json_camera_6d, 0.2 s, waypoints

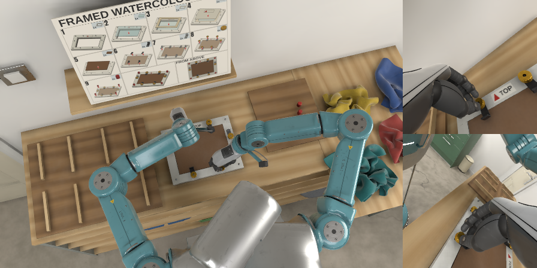R 75 111 1331, 0 35 93, -96 26 -9, 5, tips 15 37 124, 24 57 125, 6 58 125. L -73 -29 1384, 1 36 93, 39 86 -33, 6, tips 15 -36 125, 24 -57 125, 7 -57 126. Base. Camera 2159, 0 -36 -93
{"right": {"position": [0.075, 0.111, 1.331], "rotation": [0.273, 0.899, -0.342, -0.962, 0.257, -0.094], "gripper": 0.005, "thumb": [0.015, 0.037, 0.124], "index": [0.024, 0.057, 0.125], "middle": [0.006, 0.058, 0.125]}, "left": {"position": [-0.073, -0.029, 1.384], "rotation": [0.922, -0.363, 0.133, 0.387, 0.860, -0.333], "gripper": 0.006, "thumb": [0.015, -0.036, 0.125], "index": [0.024, -0.057, 0.125], "middle": [0.007, -0.057, 0.126]}, "base": [0.000, 0.000, 0.000]}

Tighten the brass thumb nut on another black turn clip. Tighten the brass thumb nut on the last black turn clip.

{"right": {"position": [0.075, 0.111, 1.333], "rotation": [0.623, 0.730, -0.280, -0.782, 0.584, -0.218], "gripper": 0.006, "thumb": [0.015, 0.037, 0.124], "index": [0.024, 0.057, 0.125], "middle": [0.006, 0.057, 0.125]}, "left": {"position": [-0.071, -0.029, 1.388], "rotation": [0.708, -0.661, 0.249, 0.706, 0.658, -0.261], "gripper": 0.006, "thumb": [0.015, -0.037, 0.124], "index": [0.024, -0.057, 0.125], "middle": [0.007, -0.058, 0.126]}, "base": [0.000, 0.000, 0.000]}
